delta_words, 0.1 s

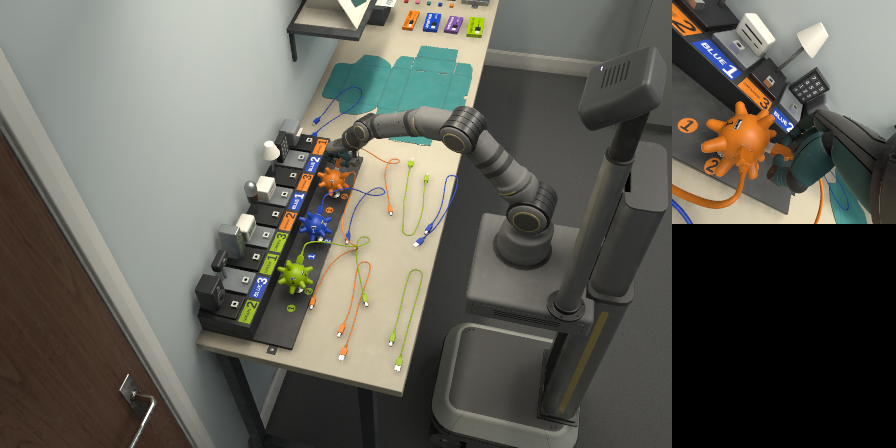R -86 1389 1385, 5 99 10, -89 0 46, 6, tips 15 26 90, 15 50 92, 5 37 54. Base. Camera 1491, -5 77 64, 100 7 0

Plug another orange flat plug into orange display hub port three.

R right 1 down 2 near 1 cw 2 close 6t501511495i502489493m500500501 B500500500
